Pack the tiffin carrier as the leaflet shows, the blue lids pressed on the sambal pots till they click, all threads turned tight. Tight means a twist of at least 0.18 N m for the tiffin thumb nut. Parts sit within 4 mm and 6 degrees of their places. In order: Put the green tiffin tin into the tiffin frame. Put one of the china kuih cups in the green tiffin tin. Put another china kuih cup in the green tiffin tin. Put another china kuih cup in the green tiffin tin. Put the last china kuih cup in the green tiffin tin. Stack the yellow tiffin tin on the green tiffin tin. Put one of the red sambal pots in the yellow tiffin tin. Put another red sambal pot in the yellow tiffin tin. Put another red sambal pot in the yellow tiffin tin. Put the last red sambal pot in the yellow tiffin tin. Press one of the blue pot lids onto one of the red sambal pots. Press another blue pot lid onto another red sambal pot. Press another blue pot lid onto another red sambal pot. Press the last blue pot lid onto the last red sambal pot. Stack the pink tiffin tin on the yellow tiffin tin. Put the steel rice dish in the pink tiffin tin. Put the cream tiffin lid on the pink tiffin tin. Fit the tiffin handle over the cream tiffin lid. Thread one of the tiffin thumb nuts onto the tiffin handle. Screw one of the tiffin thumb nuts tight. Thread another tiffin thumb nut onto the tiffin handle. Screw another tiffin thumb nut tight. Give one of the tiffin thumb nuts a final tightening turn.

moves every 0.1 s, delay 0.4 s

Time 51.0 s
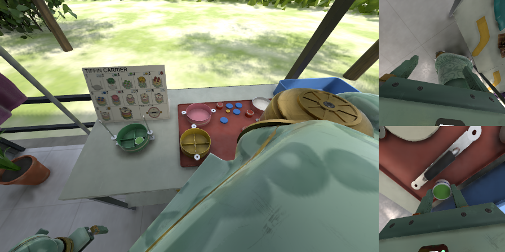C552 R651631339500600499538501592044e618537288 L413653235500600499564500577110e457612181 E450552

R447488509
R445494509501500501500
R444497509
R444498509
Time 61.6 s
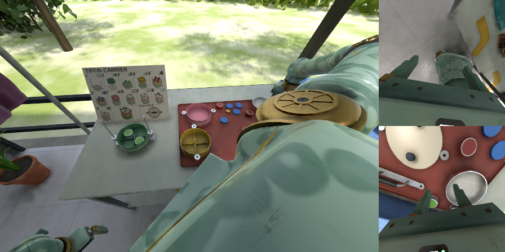C552 R622622382500600499433501575054e603529323 L413653235500600499564500577110e457612181 E450552

B497496500
B491490500
B485484500
B480479500
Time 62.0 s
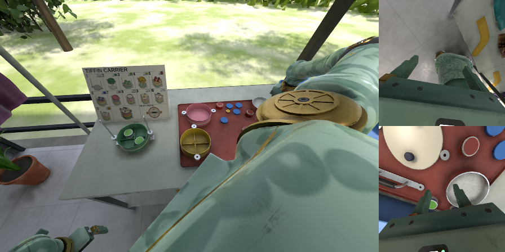C552 R622623382501600499433501575054e603530324 L413653235500600499564500577110e457612181 E450552

B478476499
B477475499
B479477500
B482480500
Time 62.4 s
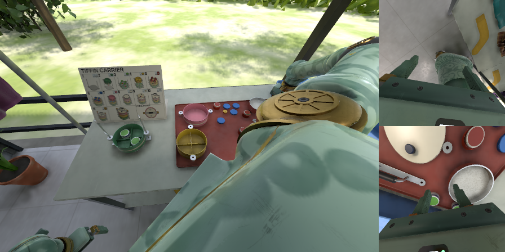C552 R622623382501600499434501575054e601530324 L413653235500600499564500577110e456612180 E450552

R499499500500499500500 B487486500
B493493500
hold
hold
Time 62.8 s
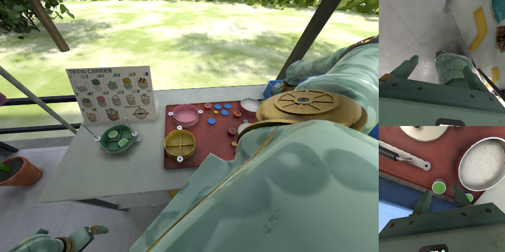C552 R622623382500600499434501575054e601530323 L413653235500600499564500577110e456612180 E450552

hold
hold
hold
hold
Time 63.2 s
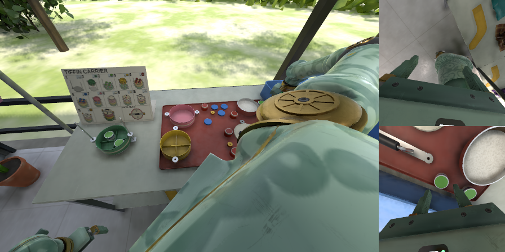C552 R622623382500600499433501574054e603530324 L413653235500600499564500577110e458612181 E450552

R500501500
R500510499
R499519498
R499523498
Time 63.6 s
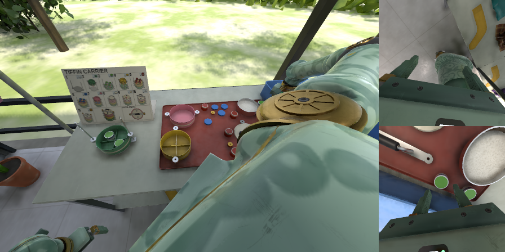C552 R622623382500600499433501574054e602530324 L413653235500600499564500577110e457612181 E450552

R499522498
R499520498
R500515499
R500508500
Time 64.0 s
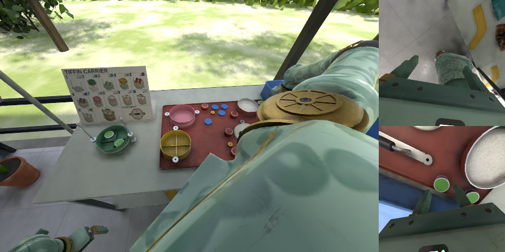C552 R622629381500600499433501574054e601532325 L413653235500600499564500577110e457612181 E450552

hold
R500500500
R500500500500500500486
hold
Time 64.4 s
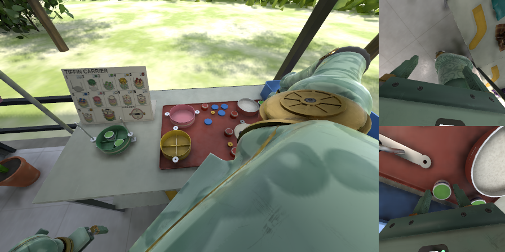C552 R622636381500600499433501574054e598536329 L413653235500600499564500577110e457612181 E450552

hold
hold
hold
R500499499500500500495
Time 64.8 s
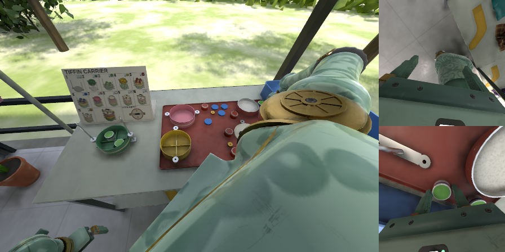C552 R622637381500600499433501574044e597537330 L413653235500600499564500577110e458612181 E450552

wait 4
R500488500
R499477500
R494474498
R484478497
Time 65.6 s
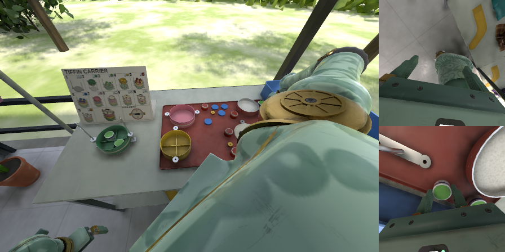C552 R622637381501600499433501574044e597537330 L413653235500600499564500577110e457612181 E450552

R469481496
R456483494
R448484492501500501500
R445486491
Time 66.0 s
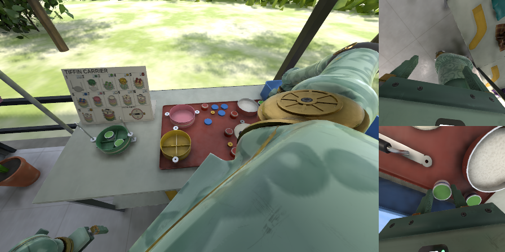C552 R620629381501600499433501574044e601532326 L413653235500600499564500577110e457612181 E450552

R445488492
R446490492
R445491491
R444491491
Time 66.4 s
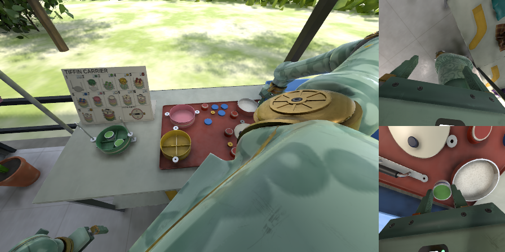C552 R604622378501600499433501574044e604523320 L413653235500600499564500577110e457612181 E450552

R445491491
R444492492
R445492492
R445491491
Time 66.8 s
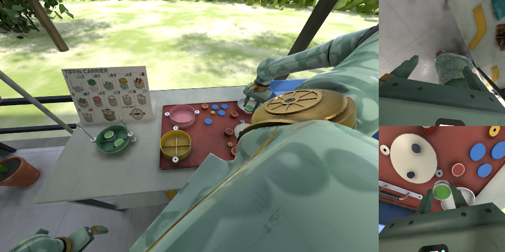C552 R580617375501600500433501574044e603519321 L413653235500600499564500577110e457612181 E450552

R446490491
R445490491
R445489491
R446489491500501501500
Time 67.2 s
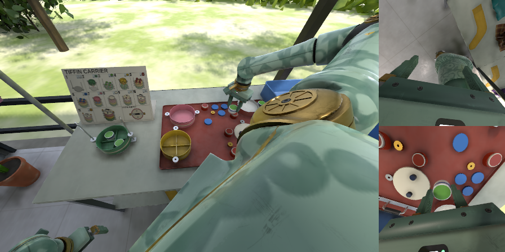C552 R556614371501600499433501574044e599521327 L413653235500600499564500577110e458612181 E450552

R446488490
R446486490
R446485490e465525521
R446484490e460523520
